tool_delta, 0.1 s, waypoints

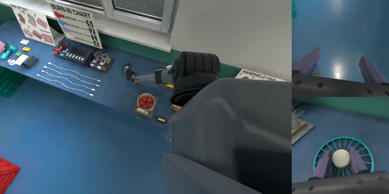R -183 898 663, -29 53 80, 94 0 35, 42. L -192 818 -402, -13 99 3, 50 4 86, 94. Base. Head -86 69. Camera 926, 0 93 36, 100 0 0

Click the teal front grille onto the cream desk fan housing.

R505500491501500500490 L500500500 B500500500 E502500
